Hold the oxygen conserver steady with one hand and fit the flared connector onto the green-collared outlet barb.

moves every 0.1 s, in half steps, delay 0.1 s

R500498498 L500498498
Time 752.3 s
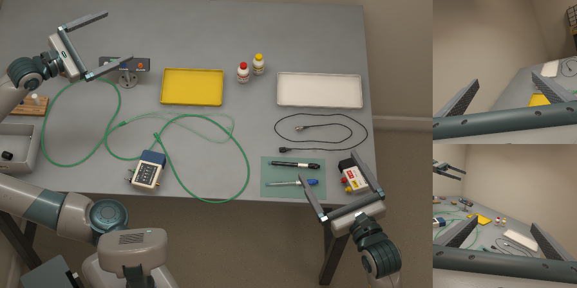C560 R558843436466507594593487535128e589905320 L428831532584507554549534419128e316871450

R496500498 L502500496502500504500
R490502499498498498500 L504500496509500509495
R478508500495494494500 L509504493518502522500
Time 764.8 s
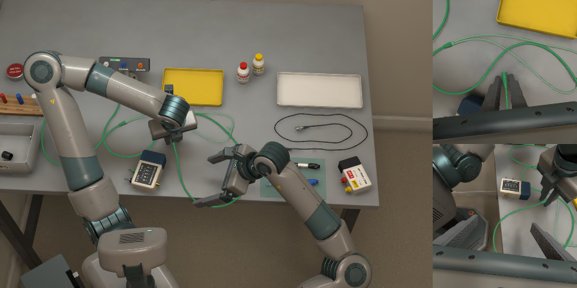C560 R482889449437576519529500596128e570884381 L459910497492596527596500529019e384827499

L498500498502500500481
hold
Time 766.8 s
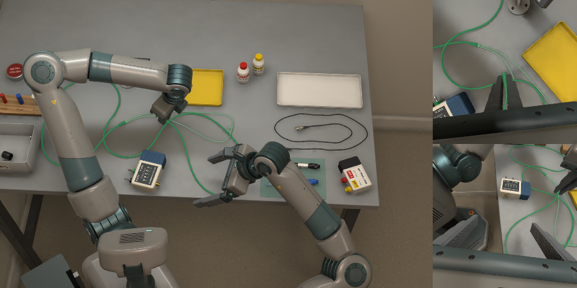C560 R482889449437576519529500596128e570884381 L452904511477596517557499582009e384824495

R456506519 L475496513502456500500
R437510529 L473498511502456500500
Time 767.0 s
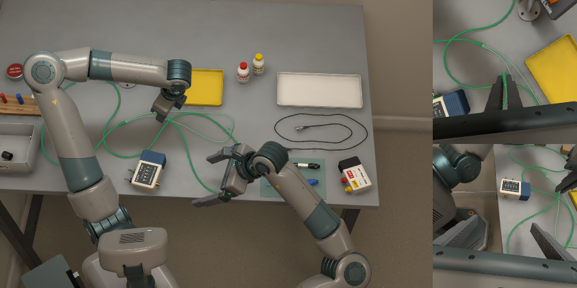C560 R481889450437576519529500596128e569884383 L450904513475596514545499589009e384823495

R421512535 L473498509502456500500
R418514537 L473498507502456500500
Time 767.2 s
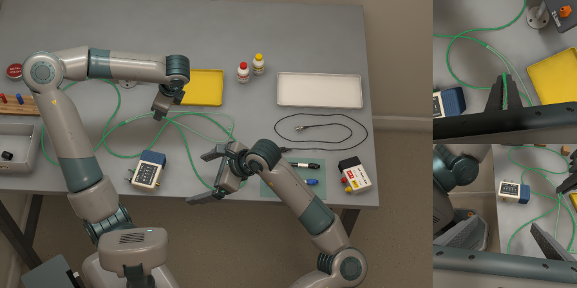C560 R474891453437576519529500596128e564883389 L447904514473596510529498596009e382823494

R416514539 L472498505502456502500
R416514539 L472496503502454502500
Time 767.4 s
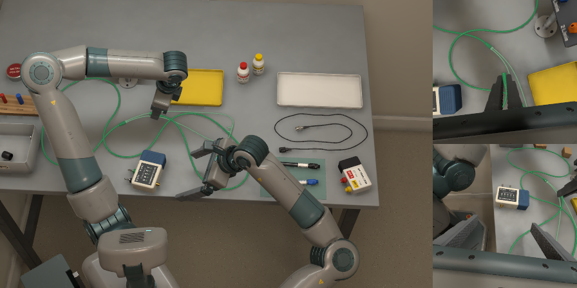C560 R466892457437576518529500596128e560882394 L444904515472596506515498599009e382823493

R416514539 L472496501502454500500
R419514537 L470498497502456500500
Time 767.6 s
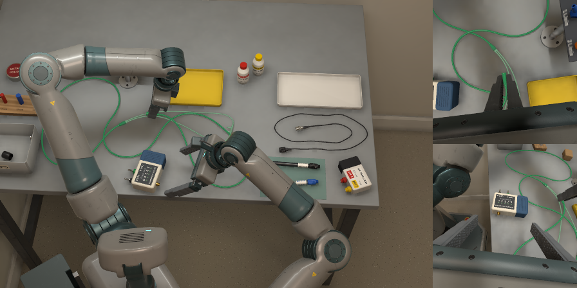C560 R459894461437576518529501596128e555881399 L442903516471596503501497600009e381822492

R427520532 L470498497502456500500
R438528525 L469498493502456502500
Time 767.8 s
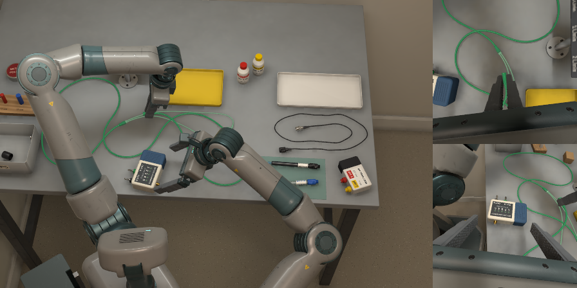C560 R451895465437576518529501596128e550881403 L439904516471596499487497599009e379822491

R454534519 L471496493504454502500
R465536512 L471496491504456502500
